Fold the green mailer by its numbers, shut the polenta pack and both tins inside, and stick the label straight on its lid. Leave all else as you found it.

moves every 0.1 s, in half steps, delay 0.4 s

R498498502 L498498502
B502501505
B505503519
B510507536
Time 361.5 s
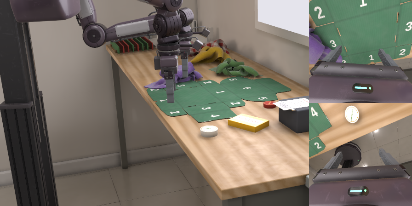C518 R504610599500600500491500400110e447512560 L521622709500600500492500400110e435581724

B514510550
B517512559
B518513563
B517512560
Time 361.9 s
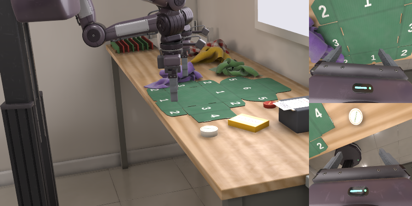C518 R510610606500600501497501400110e457513565 L521622717500600501497501400110e435581727

B514510551
B510507537
L493496495 B505504520
hold
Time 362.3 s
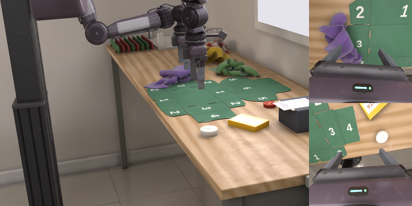C518 R530610635500600500516500401110e485512584 L521623747500600500516500401110e433581739

hold
hold
hold
hold
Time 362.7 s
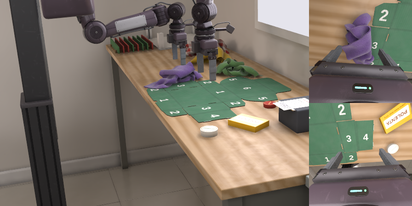C518 R536610647500600500523500403110e494512592 L518623758500600500523500403110e431581744

hold
hold
hold
hold
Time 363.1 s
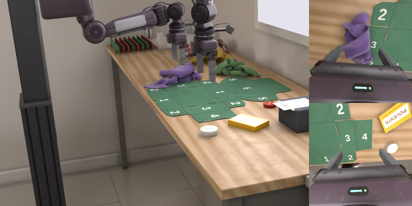C518 R535610646500600500523500403110e494512592 L518622757500600500523500403110e431581744

hold
L521518516504500479500
L543536531509500462500
L536534528507502464500
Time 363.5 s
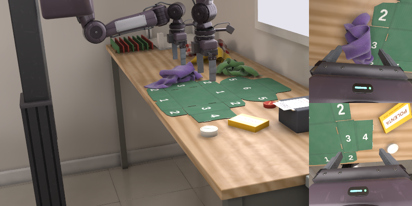C518 R535610646500600500523500403110e494512592 L518622757500600500523500403110e431581744

L522520518505502475500
L510508508504500487500
hold
L500500500
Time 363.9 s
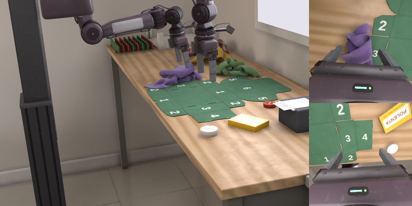C518 R535610646500600500523500403110e494512592 L524627761517598504523500403110e427582750

hold
hold
L498502502
L500508502
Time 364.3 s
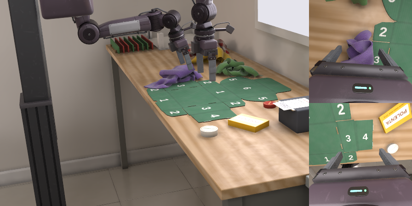C518 R535610646500600500523500403110e494512592 L526629762525597506522500403110e424582757

L500510502
L500510502
L500508502
L500510502
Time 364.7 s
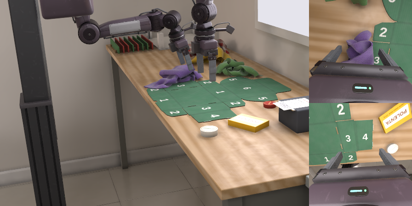C518 R535610646500600500523500403110e494512592 L527630762525597506522500403110e424582757

L500510502
L500508502
L500508502
L500510502
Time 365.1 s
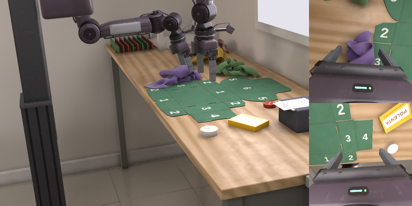C518 R535610646500600500523500403110e494512592 L527632763525597506522500403110e424582758

L500510502
L500510502
L500510502
L500508502
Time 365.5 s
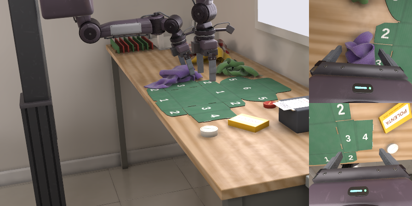C518 R535610646500600500523500403110e494512592 L528635763525597506522500403110e425581759

L502508500
L500510500
L500510502
L500508502
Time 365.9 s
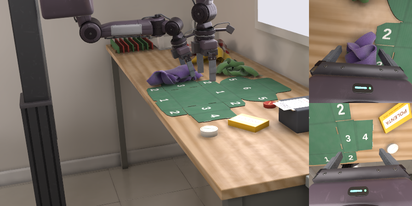C518 R535610646500600500523500403110e494512592 L528637763525597506522500403110e425581760

hold
hold
L496498501500500498460
L496498501500500498460
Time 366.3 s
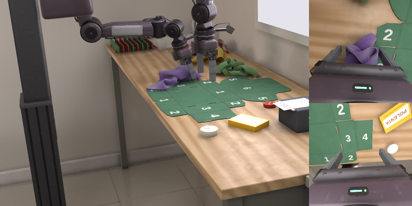C518 R535610646500600500523500403110e494512592 L529640763525597506522500403110e426581761

L498498500500500500460
hold
hold
L496498501500500500461
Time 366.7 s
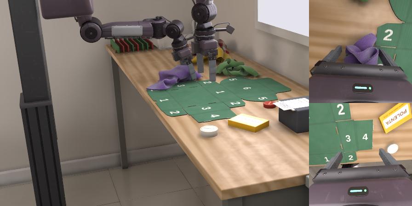C518 R535610646500600500523500403110e494512592 L529640763526596506522500403110e425581761

hold
hold
hold
hold
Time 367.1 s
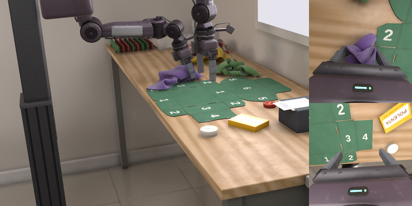C518 R535610646500600500523500403110e494512592 L529640763525597506522500403078e426581761

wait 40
L498500502498500500490
L498498502498500500490
L498498500500500500490
hold
hold
